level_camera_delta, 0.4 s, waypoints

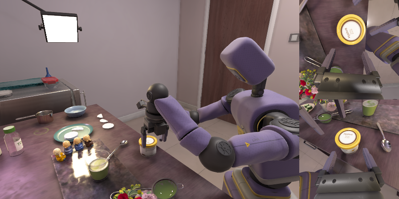R 4 354 576, -30 42 -86, -94 1 33, 68. L 11 314 484, -6 99 12, 90 0 43, 68. Camera 395, -1 32 95, 100 2 0

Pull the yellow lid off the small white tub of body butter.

R486522458501500500500 L490527519
